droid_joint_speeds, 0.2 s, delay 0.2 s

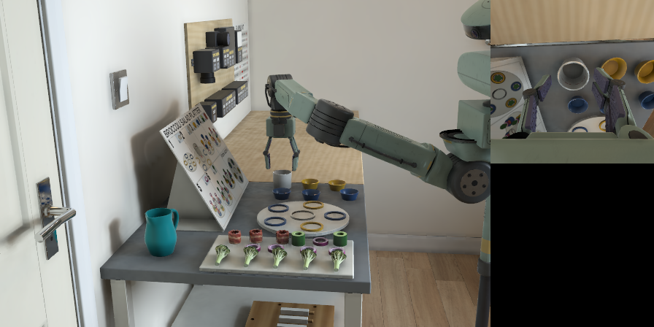R joints -6 113 89 80 67 96 24, 685 -333 76, 0 0 -100, -99 14 0, 72. Torso joints 533. Base. Camera 647 1368 545, 9 -96 -26, -100 -8 -3

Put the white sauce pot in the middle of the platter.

[-0.04, -0.05, 0.02, 0.11, 0.03, -0.07, -0.04, 0.40, -0.001, 0.000, 0.000, 0.00]
